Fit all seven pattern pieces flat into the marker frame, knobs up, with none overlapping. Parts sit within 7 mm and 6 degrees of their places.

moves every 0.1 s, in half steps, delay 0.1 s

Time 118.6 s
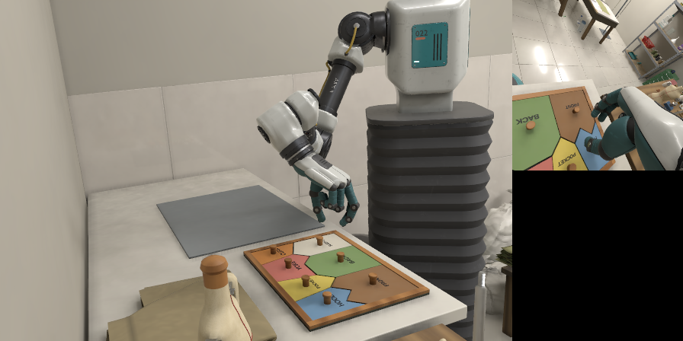C515 R532582460500600500588499452033t515523625i523571625m507571625r490540566l478539559e533558539

hold
hold
hold
hold
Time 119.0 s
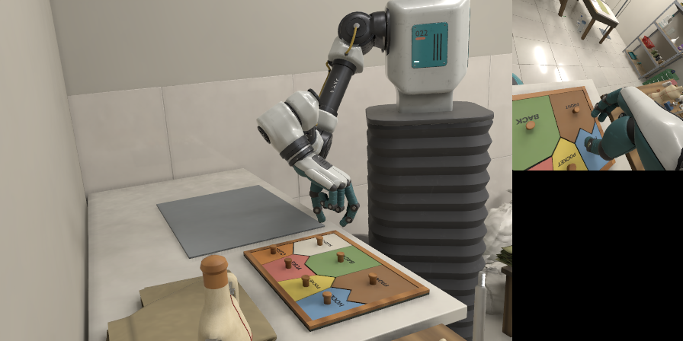C515 R532582460500600499588499452033t515523625i523571625m507571625r490540566l478539559e533559539

done
